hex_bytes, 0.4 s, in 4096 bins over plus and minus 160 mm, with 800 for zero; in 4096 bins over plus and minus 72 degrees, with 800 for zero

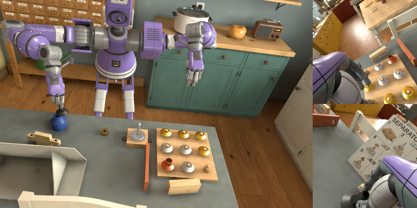R -323 724 827, 0 100 0, 35 0 -94, 6, tips 15 32 124, 16 62 125, 7 45 63, -10 42 56. L 233 582 920, 0 100 0, -20 0 98, 28, tips 15 -25 125, 24 -68 125, 6 -68 126, -10 -40 66. Base. Camera 888, 9 62 78, 99 -14 0

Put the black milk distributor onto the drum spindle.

800800800800800800FFF800800800800800800800800800800800800800800800800800800B6880080080080080080080080080080080080081DAB97C2
